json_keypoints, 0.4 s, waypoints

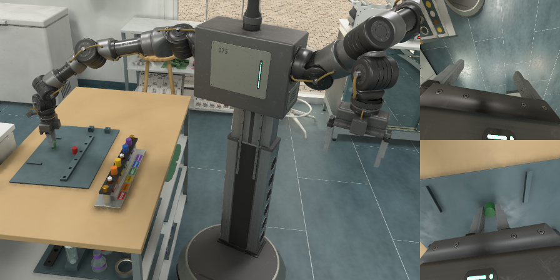R 304 -790 40, 0 0 -100, -87 -49 0, 23. L 436 436 480, 0 0 -100, 0 100 0, 110. Base. Camera 1307 474 990, -77 -37 -52, -46 89 4
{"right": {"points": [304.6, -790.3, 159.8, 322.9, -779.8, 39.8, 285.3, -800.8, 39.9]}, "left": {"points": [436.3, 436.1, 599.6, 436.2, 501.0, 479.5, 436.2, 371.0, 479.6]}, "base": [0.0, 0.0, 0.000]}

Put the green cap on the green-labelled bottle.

{"right": {"points": [301.0, -725.7, 199.7, 309.9, -710.9, 79.7, 292.4, -740.2, 79.6]}, "left": {"points": [435.9, 436.5, 599.6, 435.9, 501.4, 479.5, 435.9, 371.4, 479.7]}, "base": [0.0, -0.1, 0.000]}
